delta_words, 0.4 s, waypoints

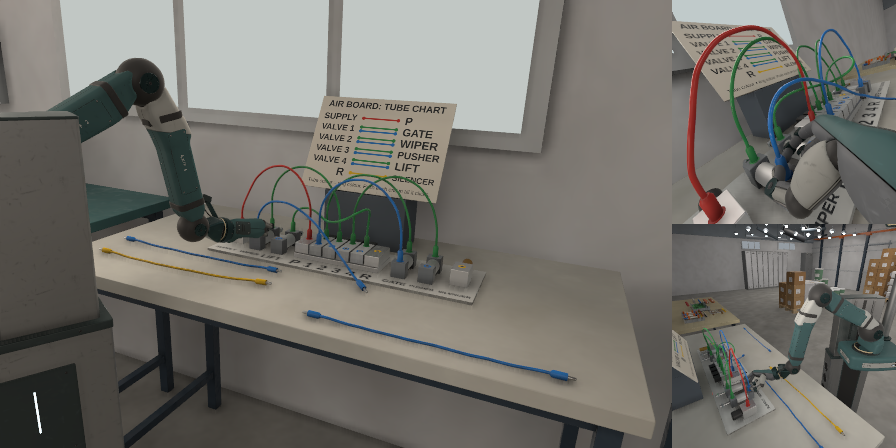R -202 446 1374, 11 44 89, 99 -11 -7, 2, tips 21 34 106, 20 57 107, 7 46 63. Base. Camera 502, 1 29 96, 100 -4 0

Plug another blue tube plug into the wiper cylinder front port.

R up 6 tipaway 0 close 2t499517490i501485491m500500499 B500500500
